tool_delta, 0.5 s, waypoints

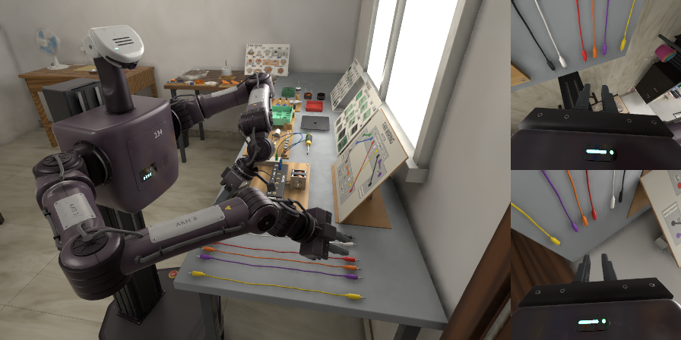R 209 534 537, 78 59 18, 21 -53 82, 21. L -115 522 690, -60 77 -19, -26 -42 -87, 21. Base. Camera 657, -1 50 86, 100 1 0

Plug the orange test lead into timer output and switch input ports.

R538495584527508438500 L537513588520481445500 B500500500
